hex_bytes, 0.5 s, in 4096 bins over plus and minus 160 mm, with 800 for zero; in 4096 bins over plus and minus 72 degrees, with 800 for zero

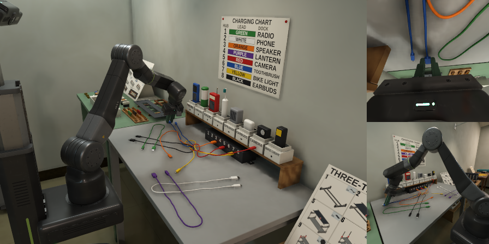R -72 579 1546, -20 88 43, -90 0 -43, 15. Base. Camera 610, 0 36 93, 100 -1 0

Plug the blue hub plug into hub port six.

A6D9653D48C77FE971FFF800800800
